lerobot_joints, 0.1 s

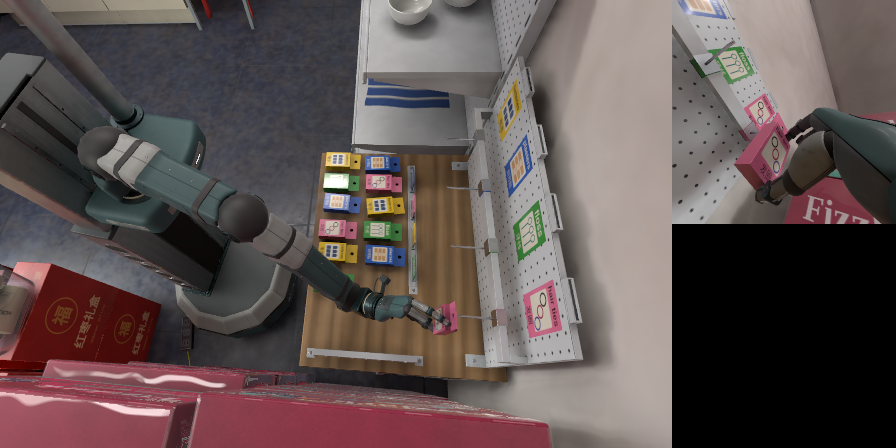R joints 14 87 61 -90 -3, 817 -174 183, 96 -27 -9, 10 2 100, 52, tips 15 -1 125, 15 90 126, 6 44 65. Torso joints 650. Base. Camera 679 -317 981, -16 38 -91, 97 22 -7
{"j1.pos": 13.9, "j2.pos": 87.4, "j3.pos": 60.6, "j4.pos": -90.1, "j5.pos": -3.4, "grip.pos": 55, "thumb_x.pos": 15.0, "thumb_y.pos": -0.5, "thumb_z.pos": 124.8, "index_x.pos": 15.1, "index_y.pos": 89.8, "index_z.pos": 125.7, "middle_x.pos": 6.4, "middle_y.pos": 44.0, "middle_z.pos": 65.1, "t1.pos": 650.1, "forward.pos": 0.0, "left.pos": 0.0, "turn_left.pos": 0.0}

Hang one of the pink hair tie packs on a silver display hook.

{"j1.pos": 13.6, "j2.pos": 89.4, "j3.pos": 56.7, "j4.pos": -88.0, "j5.pos": -3.6, "grip.pos": 39, "thumb_x.pos": 15.1, "thumb_y.pos": 5.6, "thumb_z.pos": 125.5, "index_x.pos": 15.6, "index_y.pos": 84.3, "index_z.pos": 126.4, "middle_x.pos": 6.4, "middle_y.pos": 44.0, "middle_z.pos": 65.0, "t1.pos": 650.1, "forward.pos": 0.1, "left.pos": 0.0, "turn_left.pos": 0.0}
